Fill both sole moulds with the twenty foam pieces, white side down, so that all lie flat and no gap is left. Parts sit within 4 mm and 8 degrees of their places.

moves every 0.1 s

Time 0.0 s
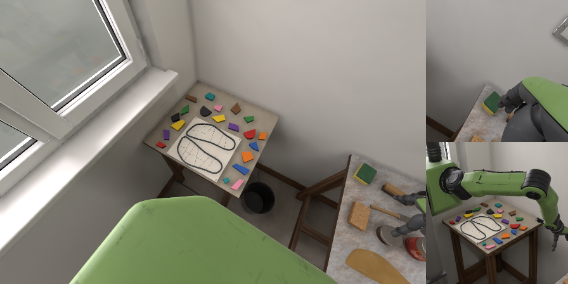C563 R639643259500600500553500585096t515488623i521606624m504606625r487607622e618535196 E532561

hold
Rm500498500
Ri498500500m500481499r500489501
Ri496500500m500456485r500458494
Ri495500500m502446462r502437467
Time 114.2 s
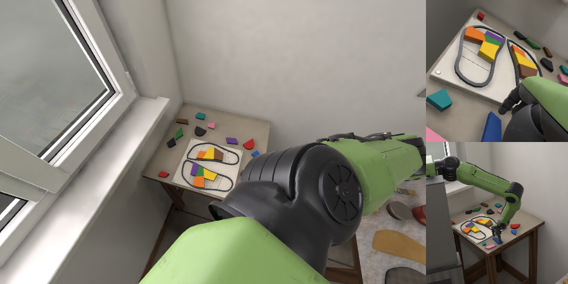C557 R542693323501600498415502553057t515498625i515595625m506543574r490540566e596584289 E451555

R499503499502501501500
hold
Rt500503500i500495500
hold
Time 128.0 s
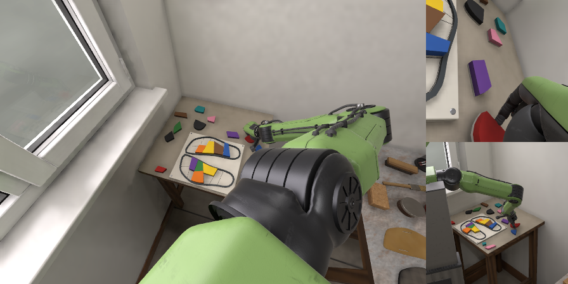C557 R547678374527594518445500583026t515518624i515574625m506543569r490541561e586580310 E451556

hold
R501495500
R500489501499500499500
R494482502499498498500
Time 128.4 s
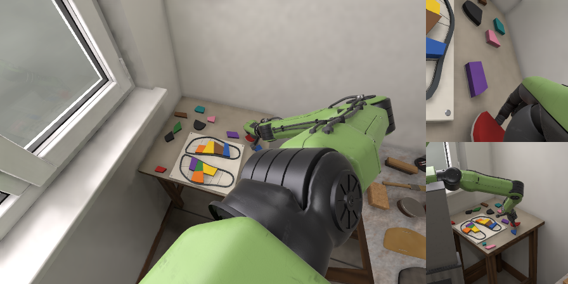C557 R547675374528594518445501583026t515518624i515574625m506543569r490541561e585576313 E451556

R486479503498494497500e485462531
R473481502497485497500
R463486499496477499500
R465491495496473501500
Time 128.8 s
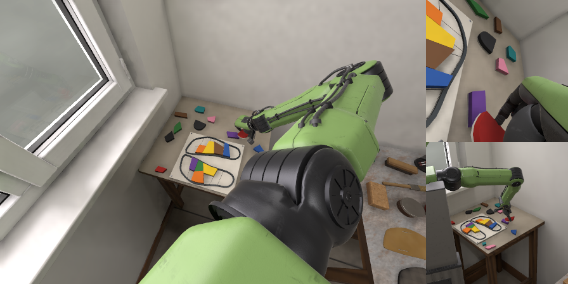C557 R534668375526594521425506566025t515518624i515574625m506543569r490541561e579563324 E451556

R472497491496471503500
R478499489495472506500
R482498487495472508500
R485497483495472508500
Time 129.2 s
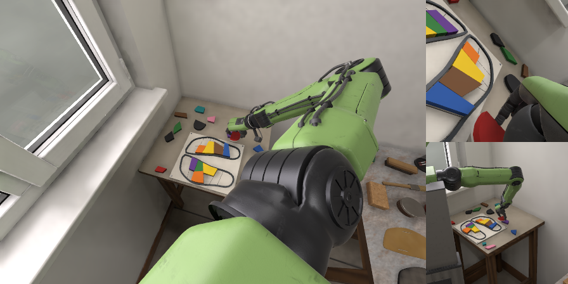C557 R524667369508597522404502528025t515518624i515574625m506543569r490541561e578562326 E451556

R490498478496473508500
R499502471497474509500
R506506467499478509500
R509512472503488506500
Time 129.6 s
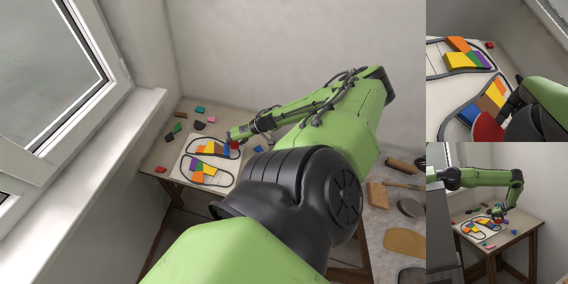C557 R523669357489597519401490493025t515518624i515574625m506543569r490541561e580564323 E451556

R508516480507497502500
R504514489507502500500
R500508496505503499500
R499504499502502499500
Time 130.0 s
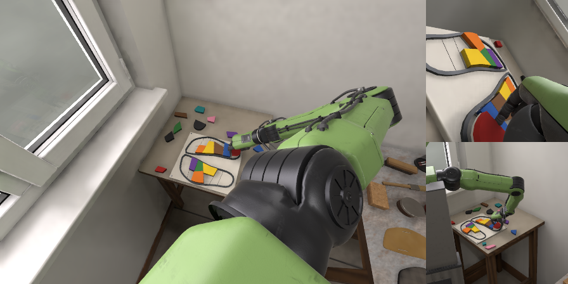C557 R525674353489595528401490493025t515518624i515574625m506543569r490541561e585571315 E451555

Rt501504500m500501499
R500500500500501500500
hold
hold
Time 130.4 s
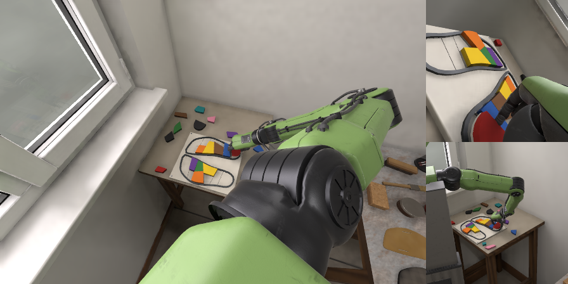C557 R525674353489595528401491494026t515518624i515574625m506544568r490541561e586572315 E451555

R497502499502500501500
R495503498504500501500
R496502498504500501500
R499500499
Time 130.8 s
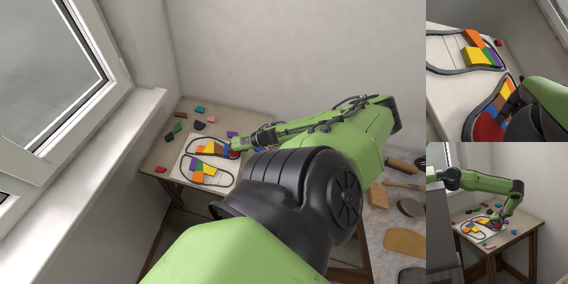C557 R523675353488594532401490494026t516518624i515574625m506544568r490541561e587574312 E451556

hold
hold
hold
R500502500
R500503500
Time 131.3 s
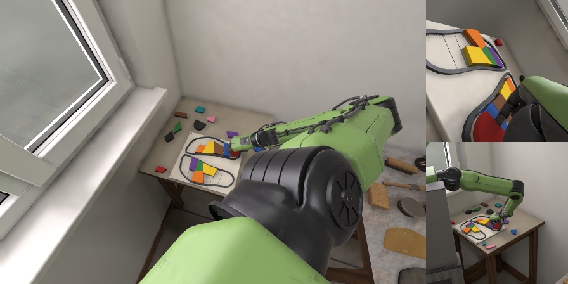C557 R523675353488594533401489494026t516518624i515574625m506544568r490541561e587574312 E451555

R500503500
hold
hold
hold
R501500500499500499500t500502500i500498500
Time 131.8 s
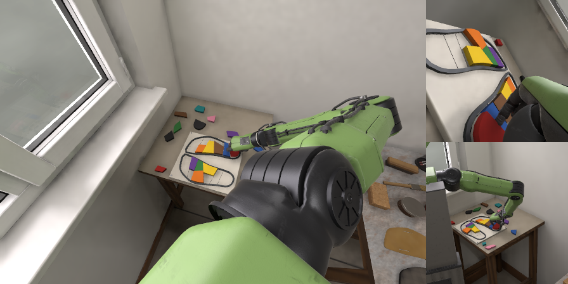C557 R523675353488594533401489494026t516518624i515574625m506544568r490541561e587575312 E451556

R501499500t500499500i500501500
R500498500499499499500t500498500i500501500
R500498500t500497500i500503500
Rt500496500i500504500
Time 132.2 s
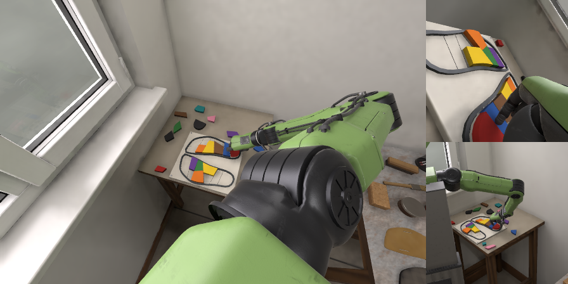C557 R523674353488594531401490493030t515515624i515576625m506544568r490541561e586573313 E451556

R500499500499500500500i500505500m500500502r500500502
Rm500499504r500499503
R500500500500500500500m500499505r500499504
Ri500501500
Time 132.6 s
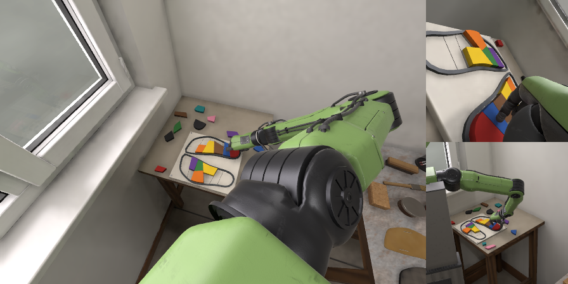C557 R524674353488594531401490493034t515513624i515580625m506543572r490540564e586573314 E451556

Rm500500502r500500502
R499499500
R499495500e500495500
R500488500e500488500
R500480499e499480501
